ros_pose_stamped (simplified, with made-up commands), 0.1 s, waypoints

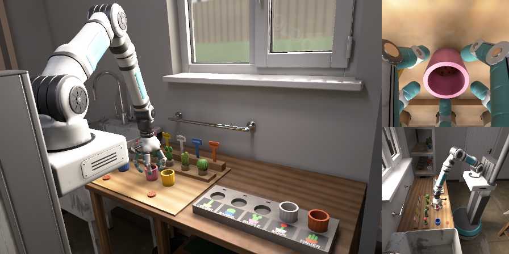R 526 193 836, 0 0 -100, 81 58 0, 72, tips 0 -44 147, 42 -14 147, 26 36 147, -26 35 147, -42 -13 146. Base. Camera -286 -651 1383, 76 57 -31, 58 -81 -7
pose: {position: {x: 0.5258, y: 0.1931, z: 0.8363}, orientation: {x: -0.458, y: -0.889, z: 0.001, w: 0.001}}
gripper: {position: 0.0719}
thumb: {thumb_x: 0.0000, thumb_y: -0.0439, thumb_z: 0.1466}
index: {index_x: 0.0417, index_y: -0.0136, index_z: 0.1468}
middle: {middle_x: 0.0259, middle_y: 0.0356, middle_z: 0.1468}
ring: {ring_x: -0.0260, ring_y: 0.0354, ring_z: 0.1468}
little: {little_x: -0.0417, little_y: -0.0134, little_z: 0.1465}
base: {forward: 0.0000, left: 0.0000, turn_left: 0.000}

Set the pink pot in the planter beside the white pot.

pose: {position: {x: 0.5270, y: 0.1937, z: 0.8316}, orientation: {x: -0.455, y: -0.891, z: 0.002, w: 0.001}}
gripper: {position: 0.0716}
thumb: {thumb_x: 0.0000, thumb_y: -0.0440, thumb_z: 0.1465}
index: {index_x: 0.0417, index_y: -0.0135, index_z: 0.1467}
middle: {middle_x: 0.0257, middle_y: 0.0352, middle_z: 0.1468}
ring: {ring_x: -0.0256, ring_y: 0.0350, ring_z: 0.1468}
little: {little_x: -0.0411, little_y: -0.0133, little_z: 0.1464}
base: {forward: -0.0007, left: -0.0005, turn_left: 0.000}
